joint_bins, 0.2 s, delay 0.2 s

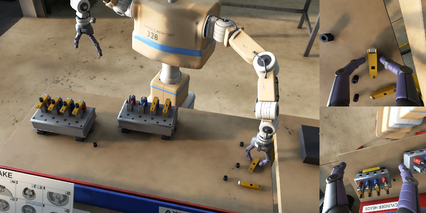R joints 143 43 -116 118 -83 37 69, 324 -305 299, 0 0 -100, 0 100 0, 126, tips 0 -74 146, 0 74 147. L joints 91 60 -124 53 -61 20 -11, 364 612 18, 0 0 -100, 15 99 0, 34, tips 0 26 146, 0 -25 147. Torso joints 505. Base. Camera 1321 622 1142, -65 -34 -68, -47 88 1

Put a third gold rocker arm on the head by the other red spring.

128 128 128 128 128 128 128 255 128 128 128 128 128 128 128 128 128 128 128 128 128 55 128 124 128 128 133 128 128 128 128 128
